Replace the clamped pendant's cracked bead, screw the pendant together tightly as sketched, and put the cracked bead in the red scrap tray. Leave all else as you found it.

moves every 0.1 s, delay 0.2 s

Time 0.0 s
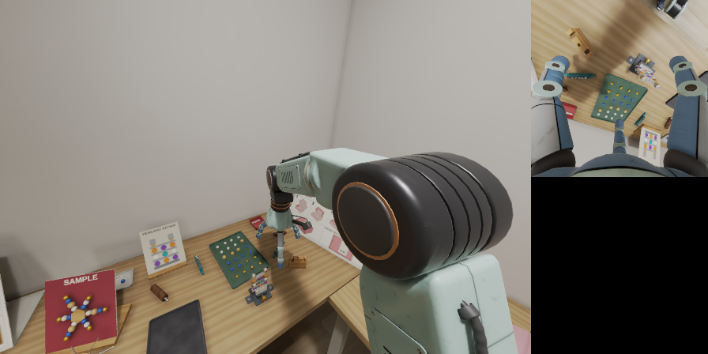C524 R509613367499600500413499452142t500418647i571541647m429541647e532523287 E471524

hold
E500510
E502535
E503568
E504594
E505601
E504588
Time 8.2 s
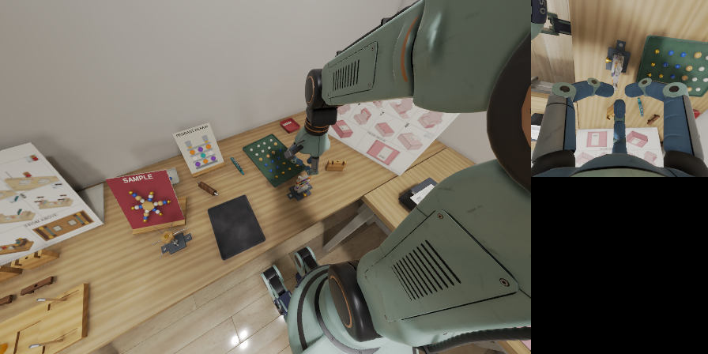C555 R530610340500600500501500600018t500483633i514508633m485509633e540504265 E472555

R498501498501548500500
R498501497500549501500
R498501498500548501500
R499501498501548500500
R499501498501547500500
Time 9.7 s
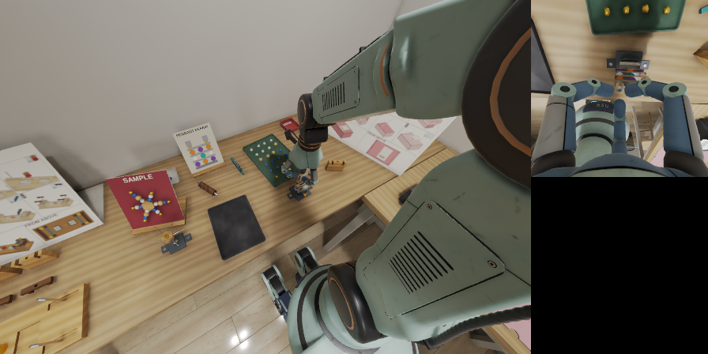C555 R528621337500600500600500501018t500483633i514508633m485509633e539505269 E472555

R500504500
Rt500505500i495497500m504497500
Rt500505500i499500500m505497500
Rt500499500
Rt500499499i500500499m502499500
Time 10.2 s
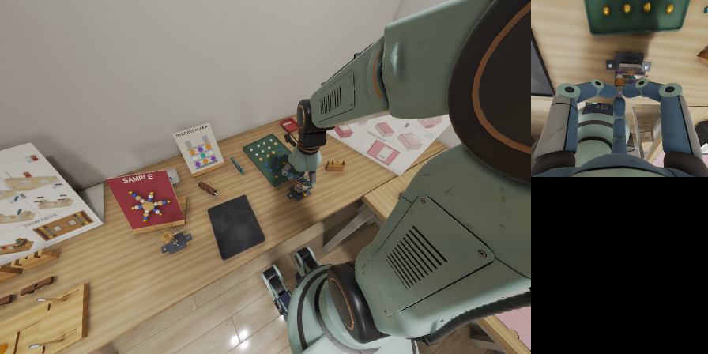C555 R528623337500600500600500501009t500488633i511507634m490506633e539505271 E472555

Rt500504497i493496496m505497496
Rt500508495i489494493m508495493
hold
Rt500507496i489494493m509495493
hold
hold
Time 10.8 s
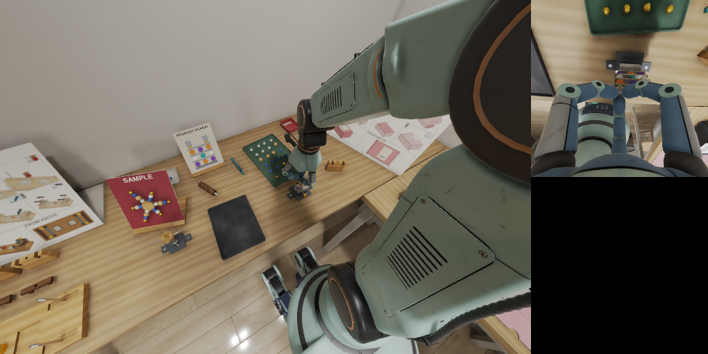C555 R528623337500600500600500501007t500489632i511506633m491505633e539505271 E472555

Ri489494492
hold
R500501500500491500500
R500501500500474500500
R500501500500462500500t500507495i489493492m510495492
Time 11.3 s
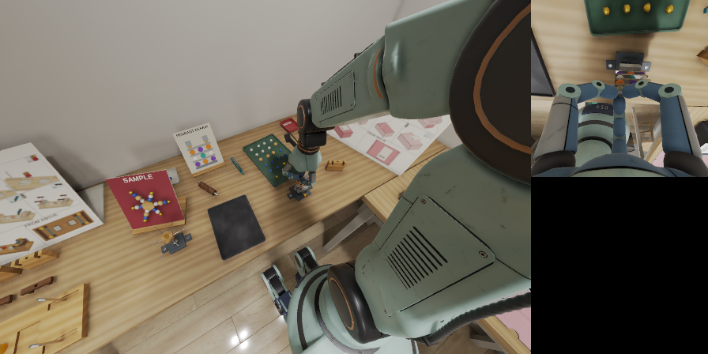C555 R528623337500600500600500506007t500489632i511507633m491505633e539505271 E472555

R500501500499458500500t500508495i488492491m511494491
R500501500499457500500t500509494i487491489m513494490
R500501500500458500500t500510493i486491488m513494489
R499501499500467500500t500505497i492495495m507497495
R499501499500484500500t500499500i499500500m500499500
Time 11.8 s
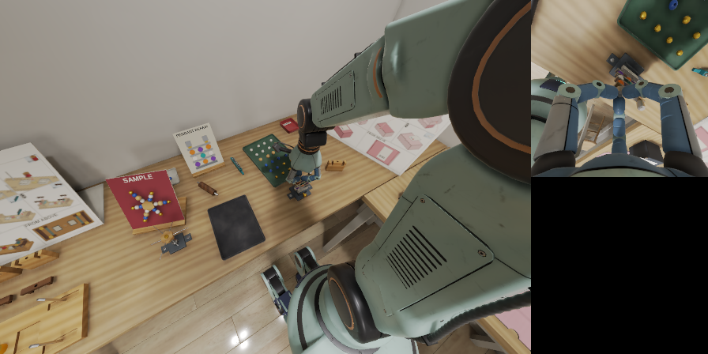C555 R528623337500600500569500573007t500489632i511507633m491505633e539505271 E472555

Rt500497500i502501500m498501500
Rt500495500i504502500m496502500
Rt500495500i504502500
R500500500t500497500i503501500
Ri501500500m498501500
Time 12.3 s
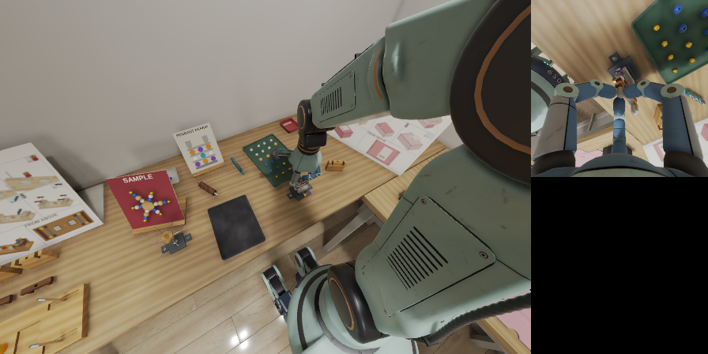C555 R527623337500600500558500581014t500485632i513509633m487507633e539505271 E472555

hold
R500500501500510500500i500499500
R500499501500529500500
R500499501500543500500
R500499501500548500500
R500499501500548500500
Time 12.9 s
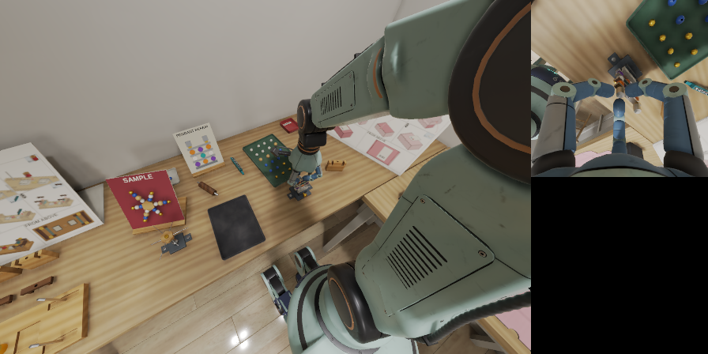C555 R528623337500600500578500562017t500484632i515509633m486508633e539505271 E472555

R500500500500549500500
R500500500500548500500
R500500500501548500500
R500500500501548500500
R500500500500548500500
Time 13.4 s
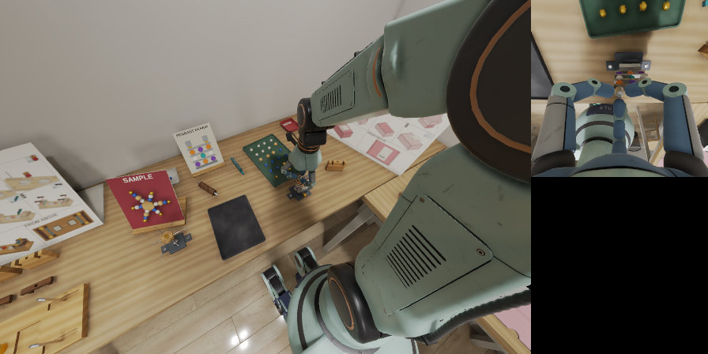C555 R528623338500600500597500477017t500484632i515509633m486508633e539505271 E472555

R500500500500548500500
R500500500500549500500
R500500500500538500500t500505501i495497500m505498500
R500500500500518500500
Rt500505500i495497499
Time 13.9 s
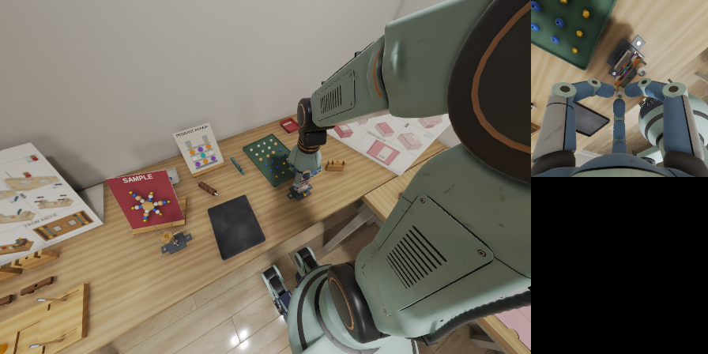C555 R528623338500600500544500410017t500484632i514508633m486508633e539505271 E472555

Rt500505499i495497499m505497499
Rt500501499i499499499m501499499
Rt500503497i495497496m505497496
hold
Rt500504498i494497496m506497496
hold
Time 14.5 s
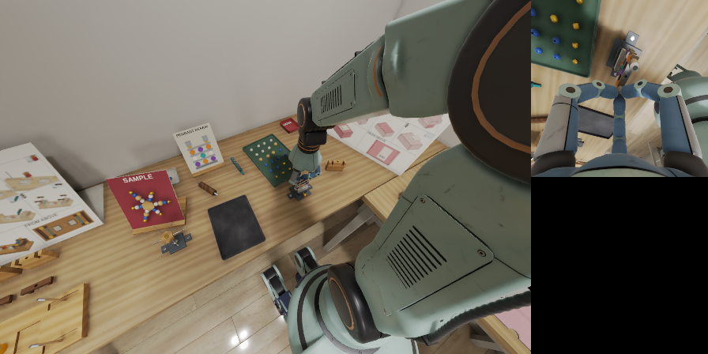C555 R528623338500600500537500407007t500489633i510505633m490506633e539505271 E472555

Rt500505498i493496496m507496496
Rt500505497i492496495m508496495
R500501500500488500500t500506496i491495494m508495494
R500501500500465500500
R500501500500450500500t500507496i490494493m510495493
R500501500500445500500
R500501500500444500500t500508495i489493491m512494492
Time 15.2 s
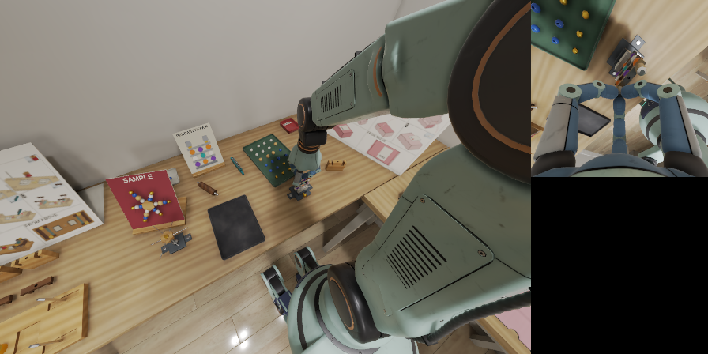C555 R528622338500600500565500424007t500489633i510506633m490506633e539505271 E472555

R501501500499442500500
R501501500499443500500t500509494i487493490m513493490
R501501500500444500500
R501501500500444500500t500510493i486492489m514493489
R501501500500443500500
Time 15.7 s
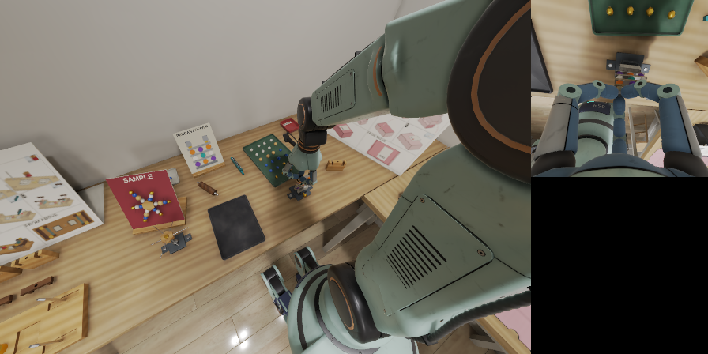C555 R528622338500600500596500528007t500489633i510506633m490506633e539505271 E472555

R501501500500443500500
R501501500500444500500
R501501500499443499500
R501501501499443499500i485492488m515493489
R501501501500444500500
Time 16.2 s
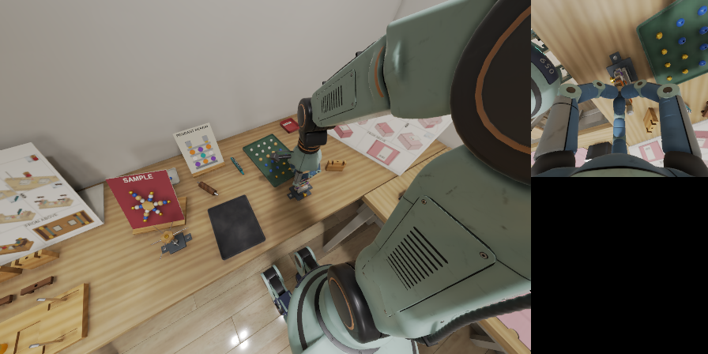C555 R528622338500600500524500597007t500489633i510506633m490506633e539505271 E472555

R501501501500443500500
R501501501499444500500
R500501501499444500500
R500501501500444500500
R500501501500444500500
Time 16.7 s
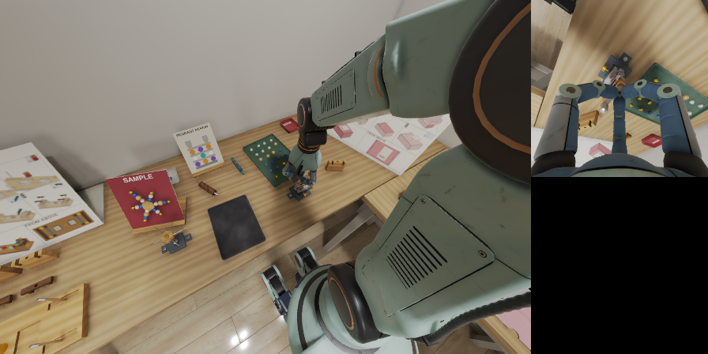C555 R528622338500600500428500569007t500489633i510506633m490506633e539505271 E472555

R500501501500443500500
R500501501500444500500
R500501501500443500500
R500501501500443499500
R500501500500443499500
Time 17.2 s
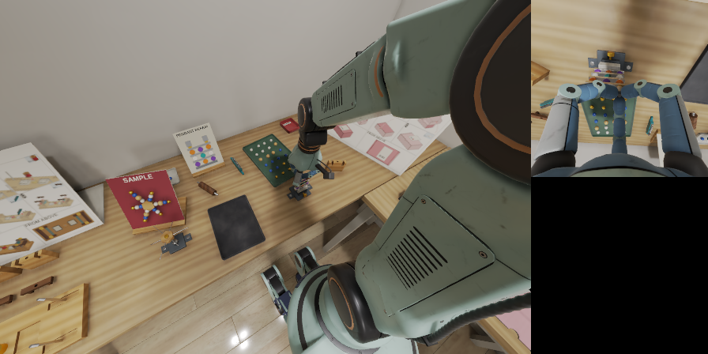C555 R528622338499600500404500473007t500489633i510506633m490506633e539505271 E472555

R500501500500444500500
R500501500499445500500
R500501500499443500500
R500501500500456500500t500505497i492495495m508496495
R500501500500479500500t500500501i499500500m501500500
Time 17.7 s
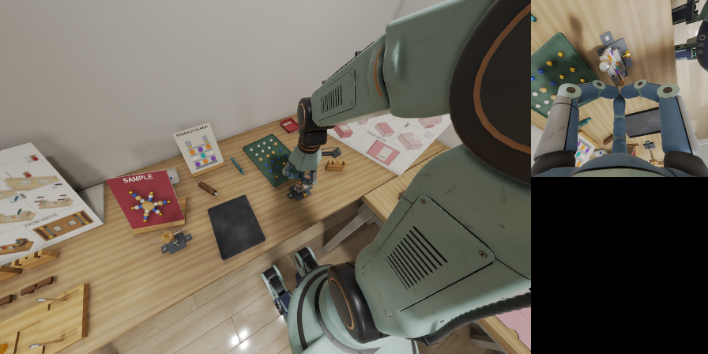C555 R528622338500600500476500403007t500489633i510506633m490506633e539505271 E472555

R500501500500506500500t500498500i502501500m498501500
R500502500500534500500t500495500i504502500m496502500
R500502500500551500500i504502500m496502500
R500500500500557500500
R500499500501557500500m499501500
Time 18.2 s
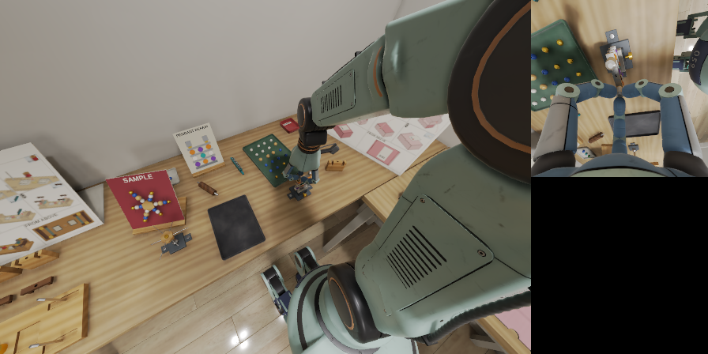C555 R528623338500600500453500412014t500485633i513507633m487507633e539505271 E472555

R500500500501556500500i500500499
R500500500500556500500
R500500500500557500500
R500500500500556500500
R500500500500556500500
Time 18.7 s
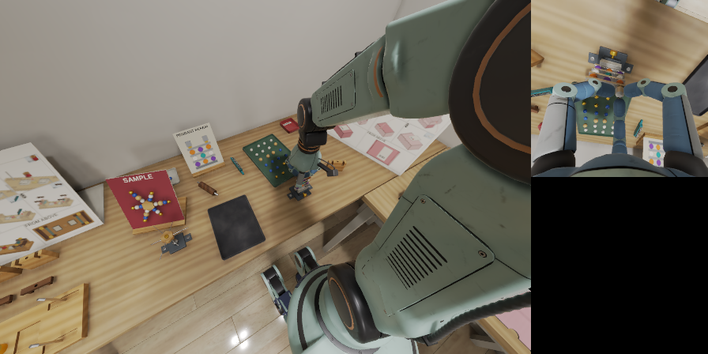C555 R528623338500600500400500497016t500484633i514507633m486508633e539505271 E472555

R500500500500555500500
R500500500500556500500
R500500500501557500500m501500499
R500500500501556500500
R500500500500556500500
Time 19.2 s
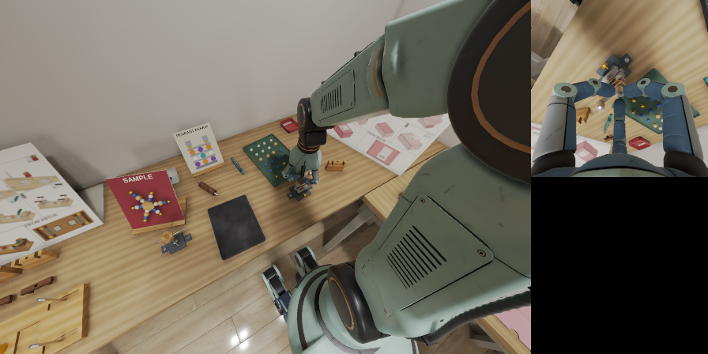C555 R528623338500600500447500585015t500484633i514507633m486508633e539505271 E472555

R500500500500556500500
R500500500501557500500
R500500500501556500500
R500500500500556501500
R500500500500556501500
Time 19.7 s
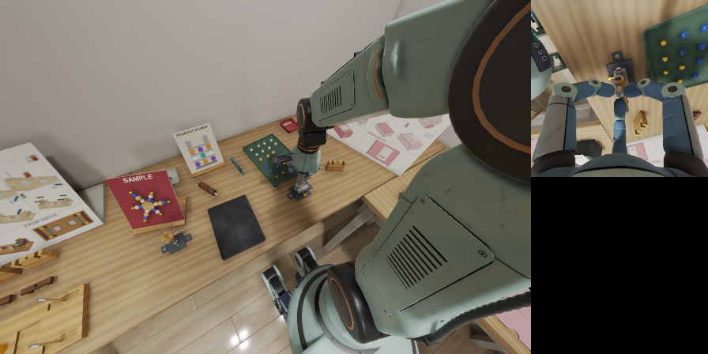C555 R528623338500600500547500588015t500484633i514507633m487508632e539505271 E472555

R500500500501556500500
R500500500501556499500
R500500500500556500500
R500500500500556500500
R500500500500557500500
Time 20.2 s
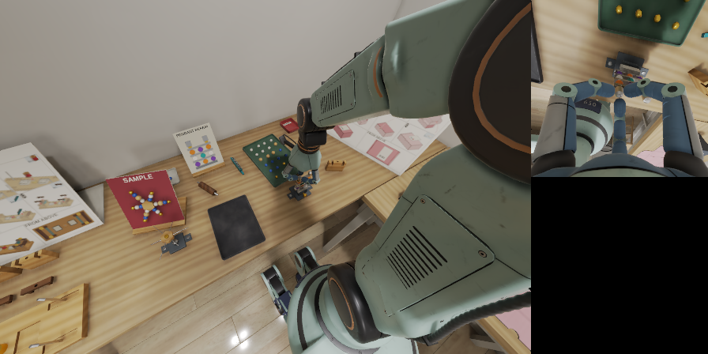C555 R528623338500600500599500514015t500484633i514507633m487508632e539505271 E472555

R500500500501555500500
R500501500501555500500
R500501500500556500500
R500500500500544500500t500506499i496498500m504497500
R500500500500522500500
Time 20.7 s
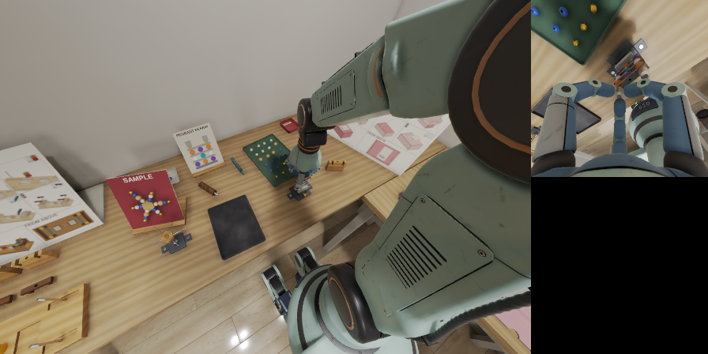C555 R528623338500600500554500416015t500484633i513507632m487508632e539505271 E472555

R500500500500506500500i496498500m504497500
R500500500t500499500i495498500m499500500
Rt500502499i497499498m503498498
Rt500506496i493496494m508495494
Rt500508495i492495492m510494492
R500501500500488500500t500506496i493496494m509495494
R500500500500465500500i492495494m509494493
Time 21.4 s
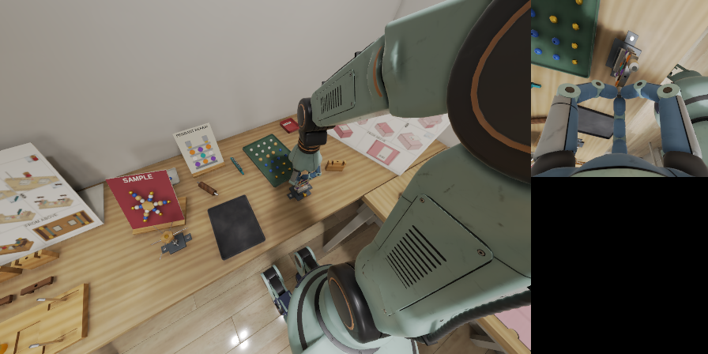C555 R528623338500600500536500407007t500489632i509505632m489506633e539505271 E472555

R500500500500450500500t500507495i491495493m510494492
R500500500500444500500i491494493m511493492
R500500500500444500500t500508494i490494492m512493491
R500500500500444500500
R500500500500444500500t500509494i489493491m513492490
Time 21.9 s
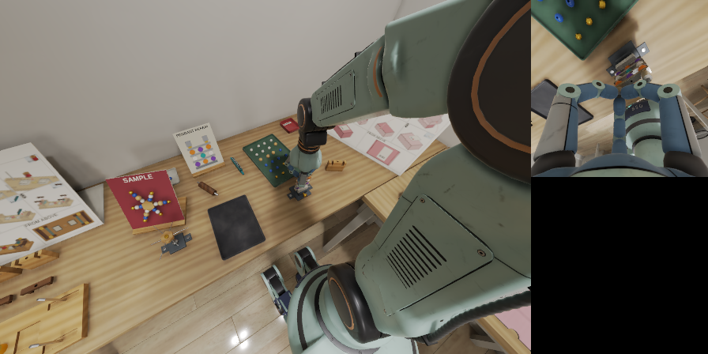C555 R528623338500600500590500456007t500489632i509505632m489506633e539505271 E472555

R500500500499444500500i488493490m513492489
R501500500499443500500
R501500500500444500500
R501500499500444500500
R501500500500444500500
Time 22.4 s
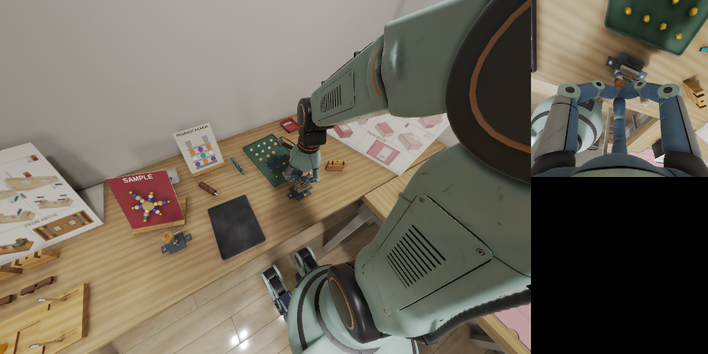C555 R528623338500600500583500556007t500489632i509505632m489506633e539505271 E472555

R501500500500444500500
R501500500500443500500
R501501500499443500500
R501501500499444499500
R501500500500444500500
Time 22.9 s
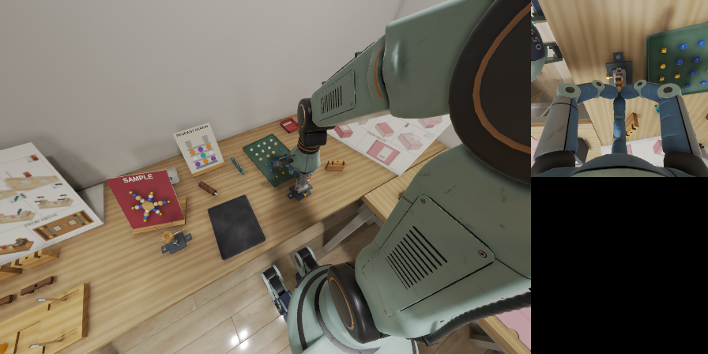C555 R528623338500600500493500600007t500489632i510505632m490506633e539505271 E472555

R501500500500444500500
R501501500500444500500
R501501501500444500500
R501501501500444500500
R501501501500444499500
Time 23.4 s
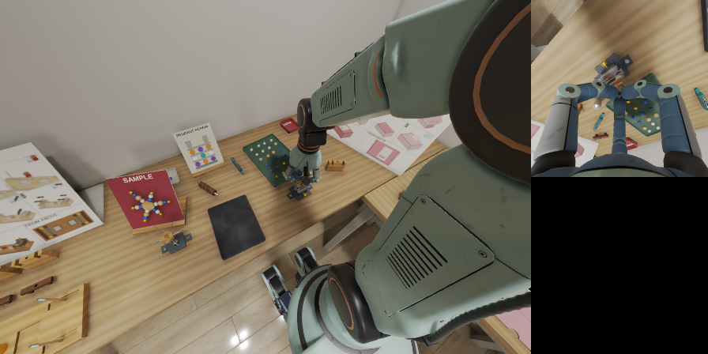C555 R528623338500600500410500544007t500489632i510506632m489506633e539505271 E472555

R501501501500445499500
R501501501499444500500
R501501501499443500500
R500501501500444500500
R500501501500444500500
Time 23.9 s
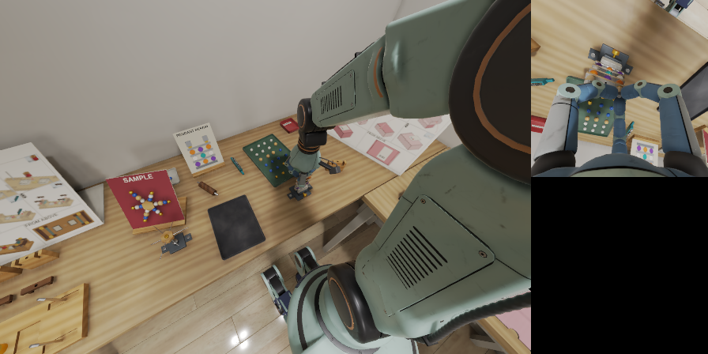C555 R528623338500600500417500444007t500489632i509506632m489506632e539505271 E472555

R500501501500444500500
R500501501500456500500t500505497i494496496m507496495
R500501500500478500500t500499500i500499500m501500500
R500501500500506500500t500498500i502501500m498501500
R500501500500534500500t500496500i503502500m497502500
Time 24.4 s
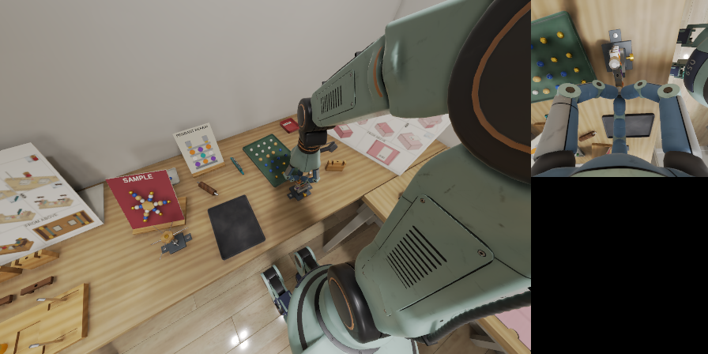C555 R528623338500600500493500400007t500489632i509506632m489506633e539505271 E472555

R500501500500551500500
R500500500500555500500
R500500500501557500500i501501500
R500500501501556500500
R500500501500556500500i501500500
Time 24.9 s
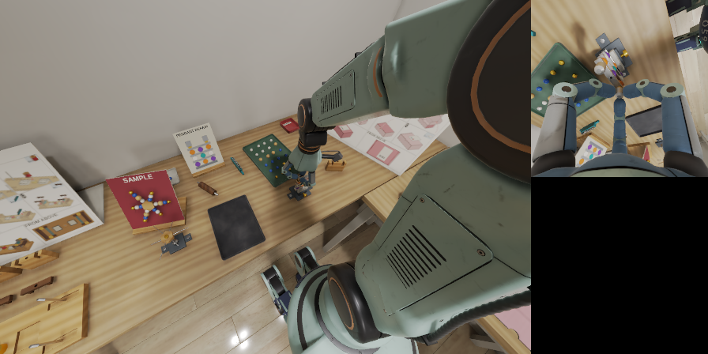C555 R528623338500600500428500431014t500485632i512507632m487508633e539505271 E472555

R500500500500556500500
R500500500500557500500
R500500500500556500500
R500500500500555500500
R500500500500556500500
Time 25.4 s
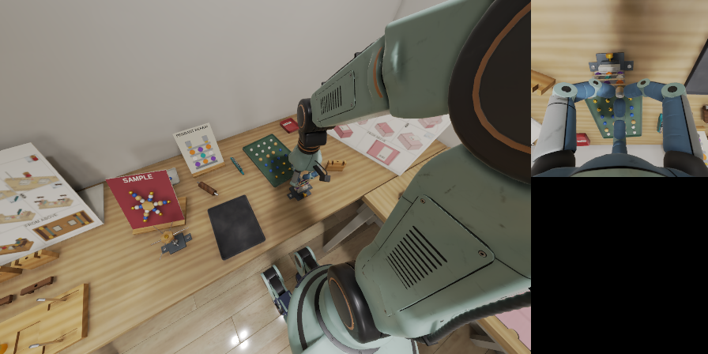C555 R528623338500600500404500528015t500485632i513508632m486508633e539505271 E472555

R500500500501557500500
R500500500501556500500
R500500500500556500500
R500500500500557501500
R500500500501556500500
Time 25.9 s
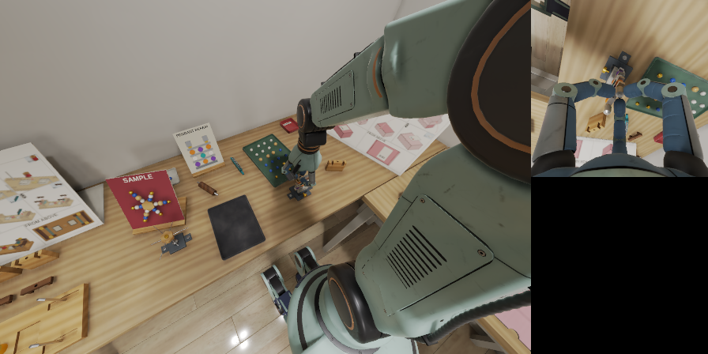C555 R528623338500600500476500597015t500485632i513508632m486508633e539505271 E472555

R500500499501557500500
R500500500500557500500
R500500500500557500500
R500500500501555500500
R500500500501556500500
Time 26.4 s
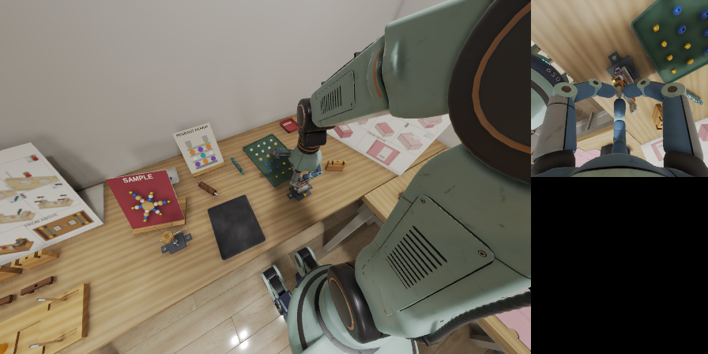C555 R528623338500600500572500569015t500485632i513508632m487508632e539505271 E472555

R500500500501557500500
R500500500500557500500
R500500500500557501500
R500500500501555500500
R500500500501556500500
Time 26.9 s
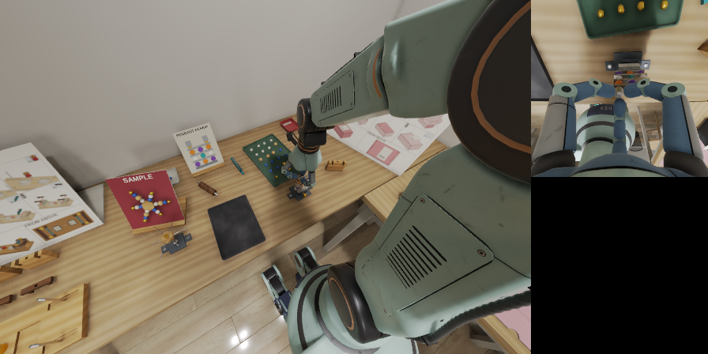C555 R528623338500600500596500472015t500485632i513508632m487508632e539505271 E472555

R500501500500556500500
R500500500500544500500t500505500i496498500m504497500
R500500500500521500500
R500500500500506500500i496498500m504497500
R500500500t500499500i496498500m500500499
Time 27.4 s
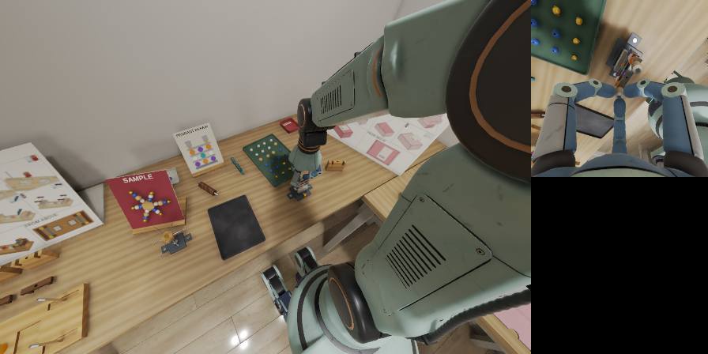C555 R528623338500600500538500407011t500487632i512507632m488507633e539505271 E472555

Rt500503498i496498497m505497496
Rt500507495i491495493m510494492
hold
R500500500500487500500m509495494
R500500500500465500500
R500500500500450500500
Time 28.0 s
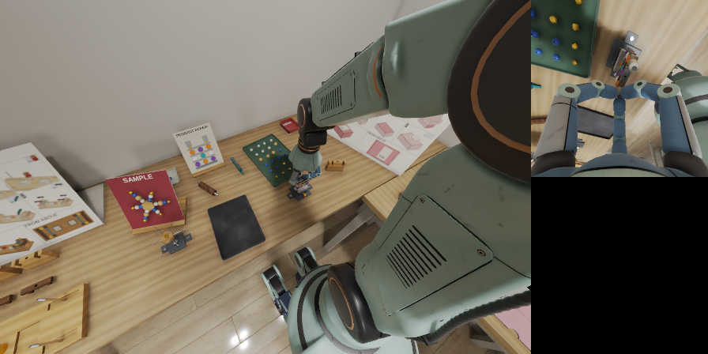C555 R528623338500600500538500407007t500488632i510505632m489506632e539505271 E472555

R500500500500445500500t500508495i491495492m510494493
R500500500500444500500t500509494i489494491m511493492
R500500500499444500500t500510493i488493489m513492490
R500500500499444500500
R500500500500444500500
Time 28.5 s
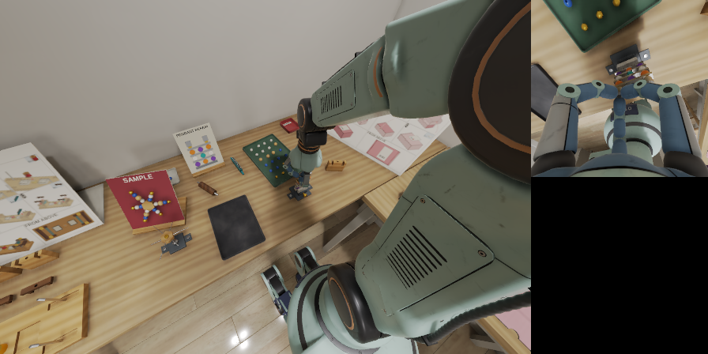C555 R528623338500600500597500476007t500488632i510505632m490506632e539505271 E472555

R501500499500444500500
R501501500500444500500
R501501500500444500500
R501500500500444500500m512492491
R501501500499443499500
